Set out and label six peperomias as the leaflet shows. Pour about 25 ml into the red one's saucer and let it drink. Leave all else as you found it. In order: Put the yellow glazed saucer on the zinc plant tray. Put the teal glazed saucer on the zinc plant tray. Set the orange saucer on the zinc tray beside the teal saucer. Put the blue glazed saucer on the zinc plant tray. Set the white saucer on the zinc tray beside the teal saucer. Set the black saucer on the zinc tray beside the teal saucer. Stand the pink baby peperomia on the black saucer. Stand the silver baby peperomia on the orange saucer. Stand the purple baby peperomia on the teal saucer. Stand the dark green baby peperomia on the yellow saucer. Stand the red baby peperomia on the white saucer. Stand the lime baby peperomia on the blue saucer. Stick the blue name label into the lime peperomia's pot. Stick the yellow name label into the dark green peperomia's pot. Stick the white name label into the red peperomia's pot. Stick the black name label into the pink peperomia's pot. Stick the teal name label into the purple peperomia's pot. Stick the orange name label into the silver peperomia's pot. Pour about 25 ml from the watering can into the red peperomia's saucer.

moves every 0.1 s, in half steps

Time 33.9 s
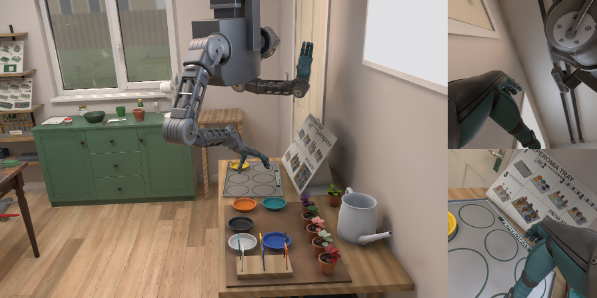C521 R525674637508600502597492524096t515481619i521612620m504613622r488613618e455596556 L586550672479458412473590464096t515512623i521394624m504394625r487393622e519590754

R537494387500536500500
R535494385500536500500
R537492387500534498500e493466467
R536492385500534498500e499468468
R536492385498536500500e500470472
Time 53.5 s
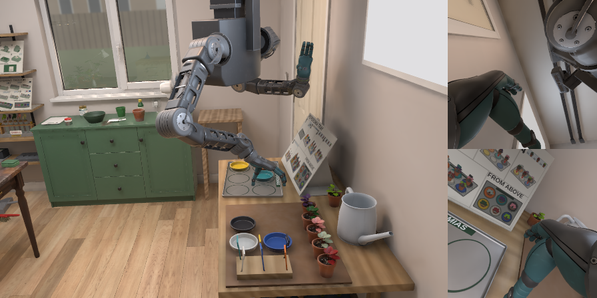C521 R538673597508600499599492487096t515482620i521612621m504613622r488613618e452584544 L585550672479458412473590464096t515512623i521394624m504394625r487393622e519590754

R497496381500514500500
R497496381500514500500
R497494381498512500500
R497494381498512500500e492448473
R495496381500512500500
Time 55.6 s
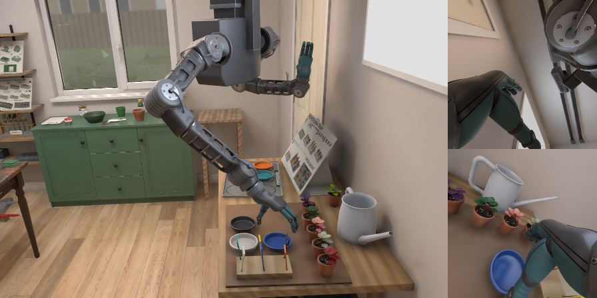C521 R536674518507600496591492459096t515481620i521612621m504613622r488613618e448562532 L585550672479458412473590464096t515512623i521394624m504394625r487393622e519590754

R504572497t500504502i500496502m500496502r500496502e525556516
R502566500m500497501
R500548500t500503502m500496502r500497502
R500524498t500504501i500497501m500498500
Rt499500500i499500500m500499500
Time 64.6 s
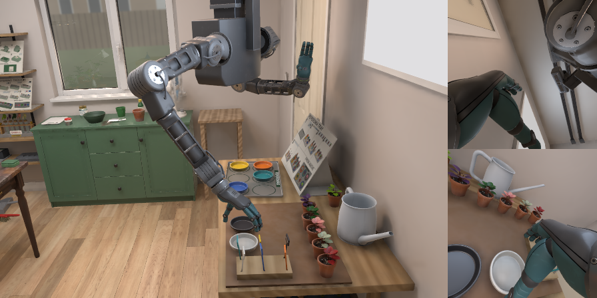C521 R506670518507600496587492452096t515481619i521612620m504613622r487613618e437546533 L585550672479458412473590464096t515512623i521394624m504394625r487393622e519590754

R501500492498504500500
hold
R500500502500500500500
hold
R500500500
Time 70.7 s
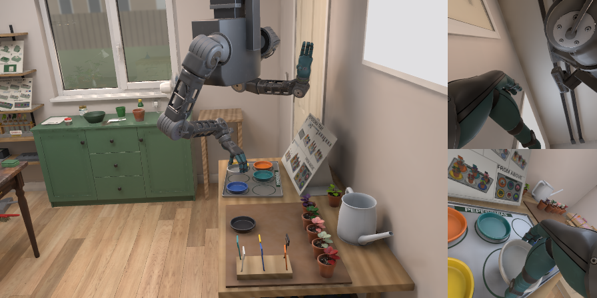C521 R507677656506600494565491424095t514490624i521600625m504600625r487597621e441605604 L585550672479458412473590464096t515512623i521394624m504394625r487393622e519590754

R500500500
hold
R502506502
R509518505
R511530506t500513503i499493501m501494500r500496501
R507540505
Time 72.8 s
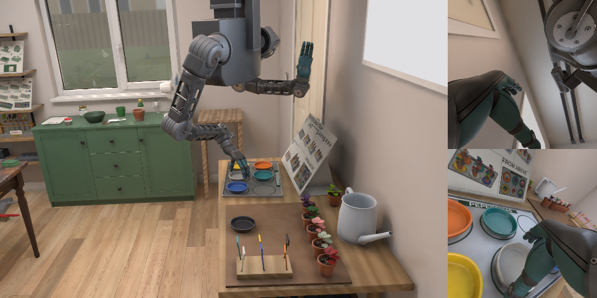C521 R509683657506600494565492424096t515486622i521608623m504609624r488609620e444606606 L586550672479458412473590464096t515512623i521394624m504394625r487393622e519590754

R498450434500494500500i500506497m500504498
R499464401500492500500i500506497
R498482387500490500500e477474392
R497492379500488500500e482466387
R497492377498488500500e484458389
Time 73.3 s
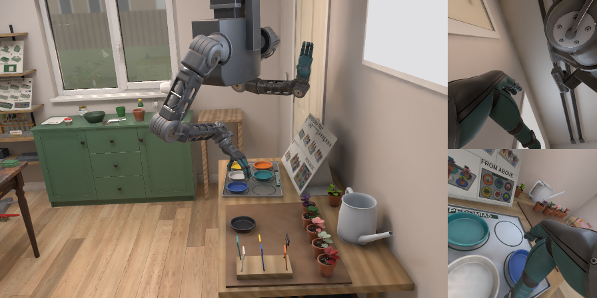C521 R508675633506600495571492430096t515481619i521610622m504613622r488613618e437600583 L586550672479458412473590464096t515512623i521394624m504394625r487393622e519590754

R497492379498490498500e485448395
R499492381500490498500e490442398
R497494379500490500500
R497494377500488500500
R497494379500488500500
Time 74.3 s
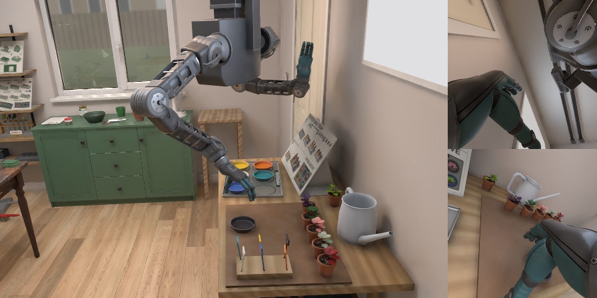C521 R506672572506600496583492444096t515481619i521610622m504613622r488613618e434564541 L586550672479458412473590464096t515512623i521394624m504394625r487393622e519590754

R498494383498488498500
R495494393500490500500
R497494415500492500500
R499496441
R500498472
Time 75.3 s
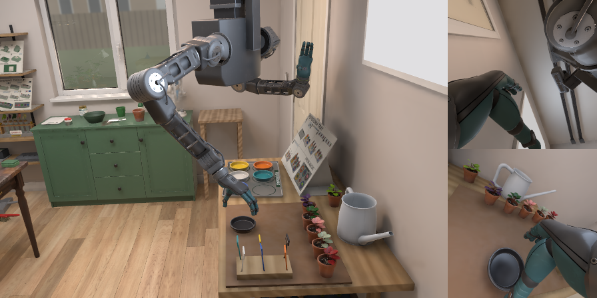C521 R506672546505600498587495451096t515481619i521610622m504613622r488613618e435551535 L585550672479458412473590464096t515512623i521394624m504394625r487393622e519590754

R514552498516498514500
R512566500516500514500t500504502i500498500m500496502r500497502
R509564503t500503501i500496501m500498500
R503548504505500503500t500503502i500499500m500497502e513540508
R496526503500500502500t500502500i500501499m500499500r500499501e509518503
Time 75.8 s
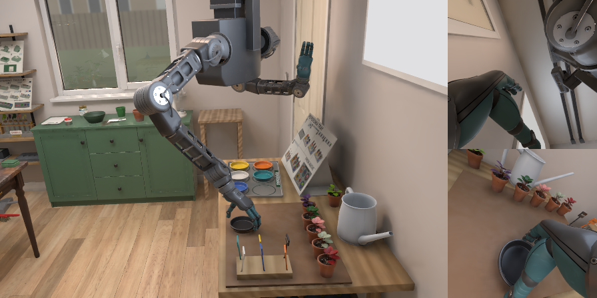C521 R508686547497600508587506451096t515484621i521604625m504610623r488610620e438562537 L585550672479458412473590464096t515512623i521394624m504394625r487393622e519590754

Rt500501501i501505498m500499501
Ri501507497
Rt500501502i500501500m500494502r500494502
R500500500t500510503i500499500m500488502r500488502
Rt500511502m500488501
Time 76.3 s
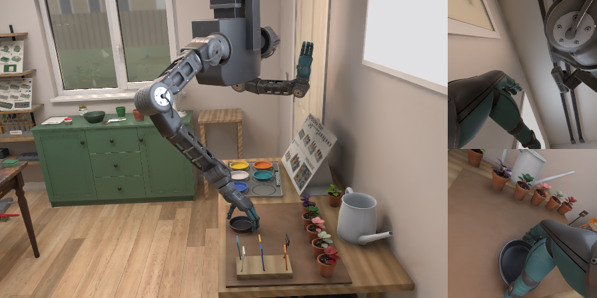C521 R507686547497600507587506451096t515490623i521604625m504602625r488602622e439563537 L586550672479458412473590464096t515512623i521394624m504394625r487393622e519590754

Rt500510502i500501500m500487501r500488500
Rt500504501i500497501m500499500r500496500
Rt500509502i500494502m500498500r499500500
Rt500515503i500491502r500499500
Rt499517503i500492502m500496501r500499500
Rt500515503
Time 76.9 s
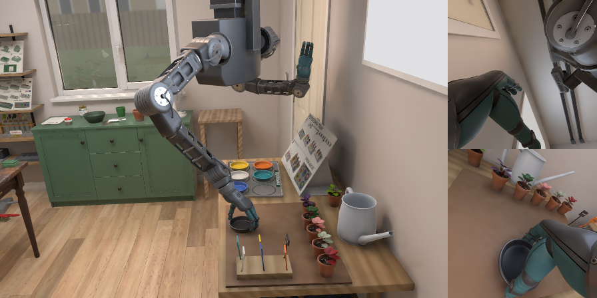C521 R507686547497600507587506451093t515493624i521602625m504600626r487597621e439563537 L585550672479458412473590464096t515512623i521394624m504394625r487393622e519590754

Rr500498500
hold
hold
R500482500
R503464508
R514460536498500498500t499514502m501496500r501498500
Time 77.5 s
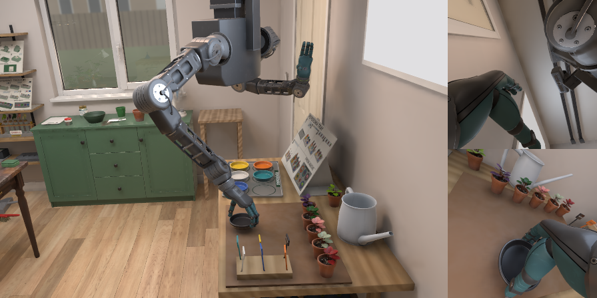C521 R508682548497600507587506451093t515493624i521602625m504600626r487597621e438560536 L585550672479458412473590464096t515512623i521394624m504394625r487393622e519590754

R525468571497500496500
R534482598497500496500
R537492606495500497500
R540498609495500497500
R540498609495500495500e515572532
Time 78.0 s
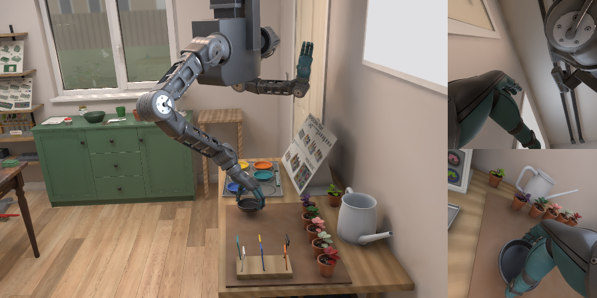C521 R517678573500600503587502451093t515493624i521601625m504600626r488597621e439569541 L586550672479458412473590464096t515512623i521394624m504394625r487393622e519590754

R539498607
R541496607495500497500
R540496609495500497500
R538498611495500495500
R540498609e529572566
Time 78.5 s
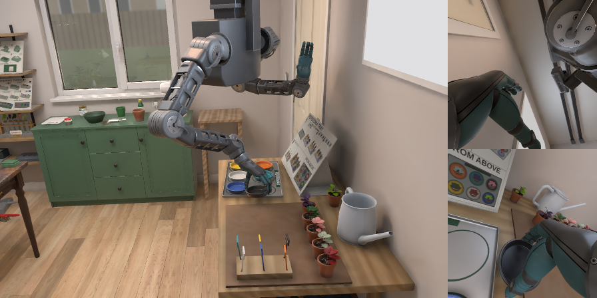C521 R527678600504600499587496451093t515493624i521601625m504600626r488597621e443589553 L585550672479458412473589464096t515512623i521394624m504394625r487393622e519590754

R541498607495500497500e533568570
R538498601495498497500e534562572
R533498596497500496500e530554572
R526498573497500496500e525540557
R518498550
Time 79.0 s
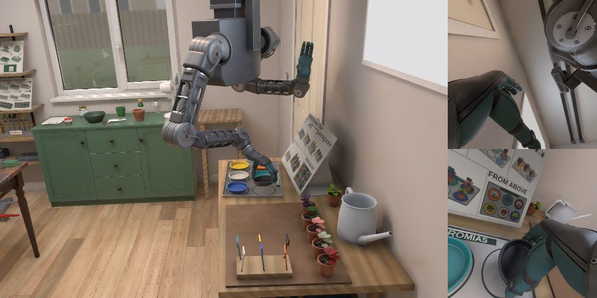C521 R536677623507600496587492451093t515493624i522601625m504600626r488597621e451603571 L586550672479458412473590464096t515512623i521394624m504394625r487393622e519590754

R508500523
hold
R502498500i498493501m500496500r501497501
hold
R500502500
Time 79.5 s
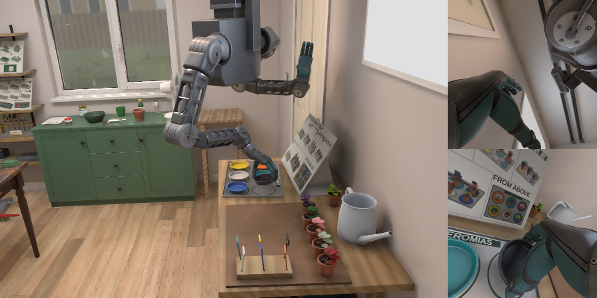C521 R537677625507600496587492451093t515493624i521601625m504600625r488597622e453605573 L586550672479458412473590464096t515512623i521394624m504394625r487393622e519590754

R500514498
R500528498t500514502i499494502r501499500
R500540500
R500546500
R500538500
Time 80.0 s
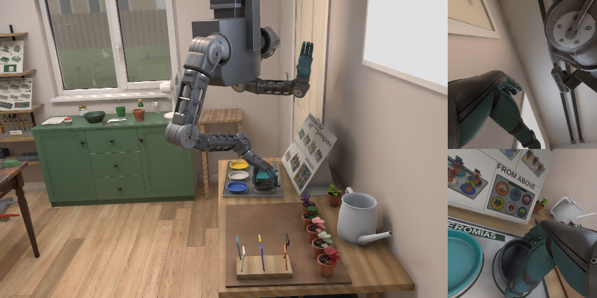C521 R537686625507600496587492451093t515493624i521602625m504600625r488597622e454606575 L585550672479458412473590464096t515512623i521394624m504394625r487393622e519590754

R500524500t500510502i499494501m500497500
R500512500t500503501i500498501m500499500r500499500
R498508500t500499500i500501500m500501500r500501500
Rt500497499i500503499m500503500r500503500
Rt500496499i500504498m500505500r500504500
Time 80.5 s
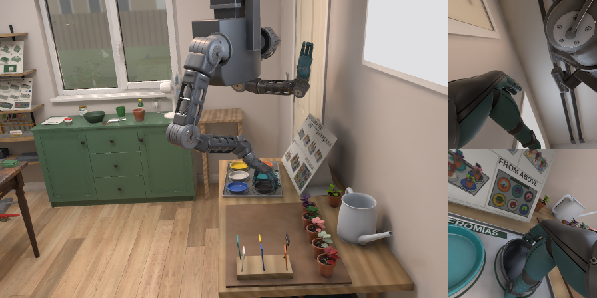C521 R537688625507600496587492451096t515490623i521604625m504602625r488600622e454607576 L586550672479458412473590464096t515512623i521394624m504394625r487393622e519590754

Rt500494498i500506497m500507499r500511499
Rt500496499i500508496m500505499r500509499
Rt500499499i500505497r500506499
Ri500502499
Rt500501500
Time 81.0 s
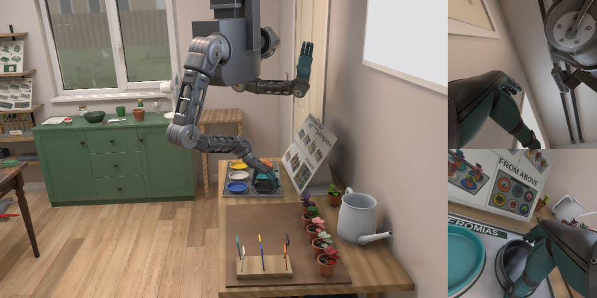C521 R537688625507600496587492451096t515486622i520604625m504608624r488609621e454607576 L586550672479458412473590464096t515512623i521394624m504394625r487393622e519590754

hold
hold
R500482500
R501462496t500505502i501496501m500494501r500494501e496492485
R506444475t500510502m500489501r500489501e495484466
R516440449
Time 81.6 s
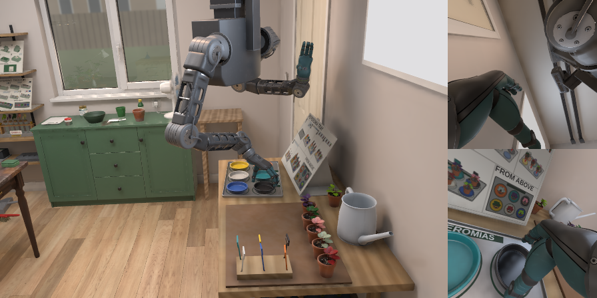C521 R537681623507600496587492451095t515490624i521597627m504603625r488603621e453605573 L585550672479458412473590464096t515512623i521394624m504394625r487393622e519590754

R524446421500498502500i500502499m500495500
R530458406i500504498m500498500
R532464398i500504498
R532466398500500502500t500504501i500507498
R532468398t500508501i500504499m500498500e506456434
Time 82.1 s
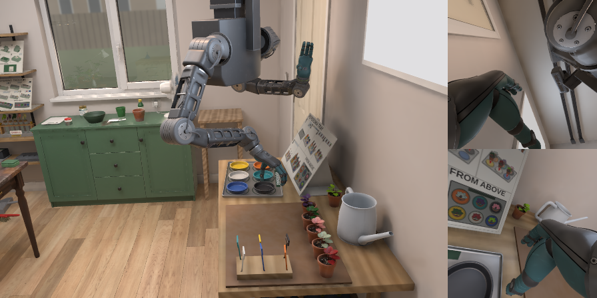C521 R544670601505600497587494452084t515497624i521596627m504597625r488598622e452596557 L585550672479458412473590464096t515512623i521394624m504394625r487393622e519590754

R534466395500498502500t500499500i500504498m500499500
R534466395t500497500m501500500
R532468398502498502500m500501500
R532474398
R534480395
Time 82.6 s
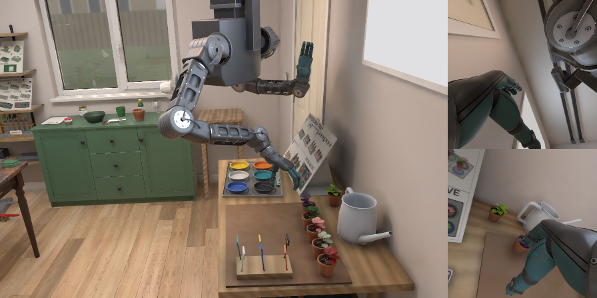C521 R552662574504600498588496453085t515497625i521595627m504597625r488598622e454584543 L586550672479458412473590464096t515512623i521394624m504394625r487393622e519590754

R534490393500500502500t500499500i500506498
R534494393500498502500t500504501m500499500e517462465
R533496391500498502500t500508501i500503499m500497500
R533496391t500512501i500501500m500496500
R534496393502500502500
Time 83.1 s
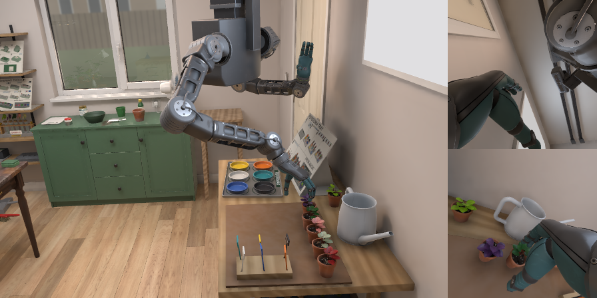C521 R561661547502600499589497454077t515503626i520595627m504594625r488598622e457576535 L585550672479458412473590464096t515512623i521394624m504394625r487393622e519590754

R534496395t500506500i500501500
R532494398500498502500t500490499i500502499m500504500
R528496408500498502500i501502499m500504500
R521496428i501501499
R515500451t500496499i501503498
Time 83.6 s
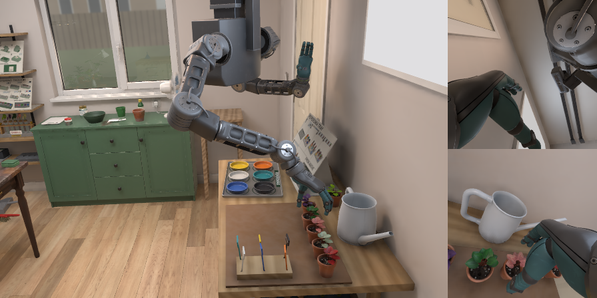C521 R568660523501600500589499455083t515498625i521594627m504597625r488598622e464572532 L586550672479458412473590464096t515512623i521394624m504394625r487393622e519590754

R508500476i500502499
Ri500504498
Ri500502499
Ri500505498
R500504502i500503499
R500520502i500504498
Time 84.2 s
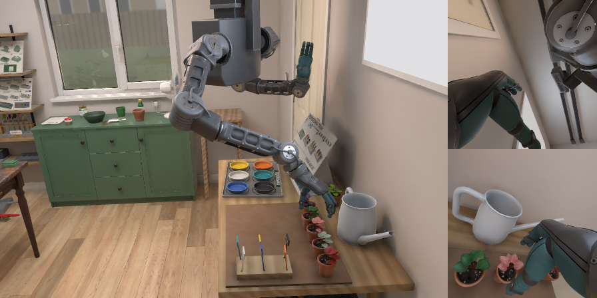C521 R569660520501600500589499455083t515497624i521592628m504597625r488598622e465572531 L586550672479458412473590464096t515512623i521394624m504394625r487393622e519590754

R501542504i500506498
R500562502i500506498
R500572502i500504498
R500566500i500505498
R500552500i500504498e520520511
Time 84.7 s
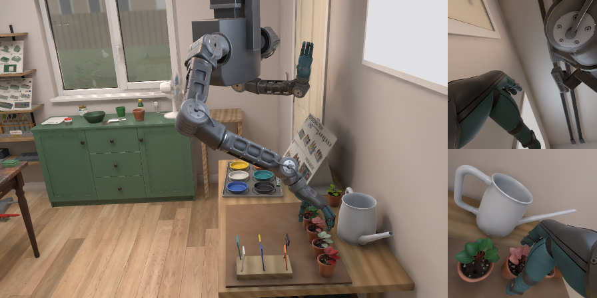C521 R569674521501600500589500455083t515497624i521593628m504597625r488598622e469580535 L586550672479458412473590464096t515512623i521394624m504394625r487393622e519590754

R502526498i500504498e513508504
R502508500
Ri501505498
Rt500505500i501506498m500494500r500494500
Rt500512500i501500498m500488500r500488500
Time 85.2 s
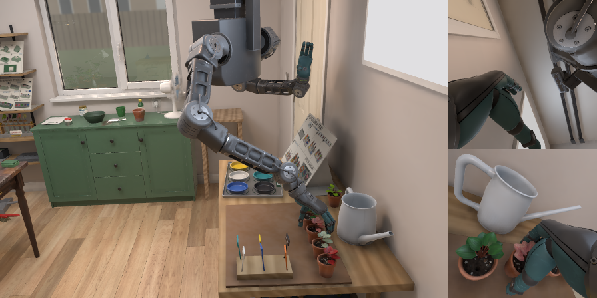C521 R570678521501600500589499455082t515497625i521593628m504596625r488597622e471581536 L586550672479458412473590464096t515512623i521394624m504394625r487393622e519590754

Rm500488500r500488500
Rt500511500i500498498m500488500r500488500
Rt500510500i500495499m500488500r500488500
Rt500510500i500491499m500489500r500489500
Rt500504500i500490500m500502500r500495500
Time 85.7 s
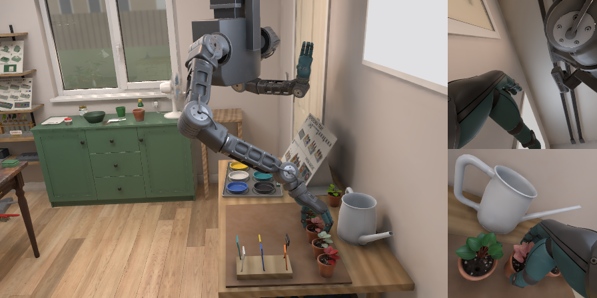C521 R570678521501600500589499455057t515512625i521588626m504579626r488577622e471581536 L586550672479458412473590464096t515512623i521394624m504394625r487393622e519590754

Rt500497500i500489500r500497500
Rt500499500i499500500m500498499r499500500
Rt500504499i499500500m500494499
Rt500511499i500498500m500492499
Rt501514498i500495499m500493499
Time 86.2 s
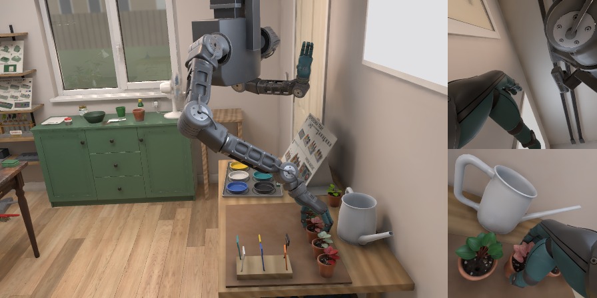C521 R570678521501600500589499455053t515512624i520581626m504580625r487575622e471581536 L585550672479458412473590464096t515512623i521394624m504394625r487393622e519590754

R500500500t500512499
Rt500513498i500495499m501490498r501497500
hold
hold
R500478500t499514499
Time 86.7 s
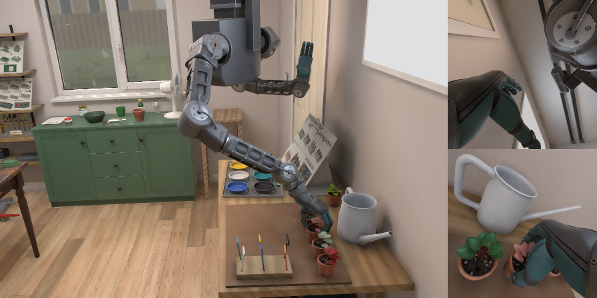C521 R570678521501600500589499455050t516513624i521578625m504579625r488574622e471581536 L586550672479458412473590464096t515512623i521394624m504394625r487393622e519590754

R500454500
R498420500
R496402511
R489394534
R481406560
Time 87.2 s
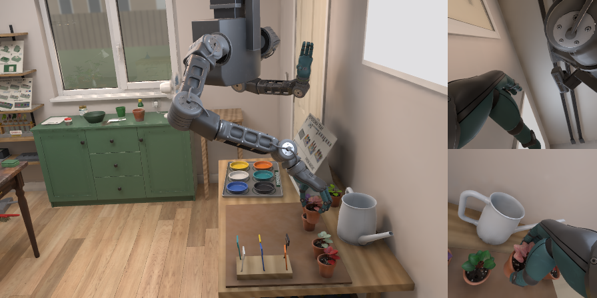C521 R568656525501600499589499455050t516513625i521577625m504579625r488574622e463572532 L586550672479458412473590464096t515512623i521394624m504394625r487393622e519590754

R471440588500502502500
R466476605e474494504
R465500615502504500500e483510511
R464510615
R462520615500502502500
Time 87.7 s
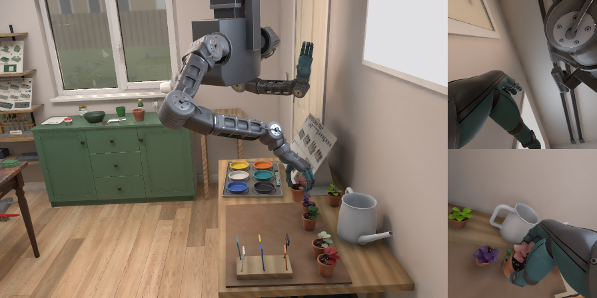C521 R559652552501600500588499453050t516513625i521577625m504579625r488574622e457571533 L585550672479458412473590464096t515512623i521394624m504394625r487393622e519590754

R464524615500502502500
R465526613
R465526613500502500500
R465526613500504500500
R463524613e503552544
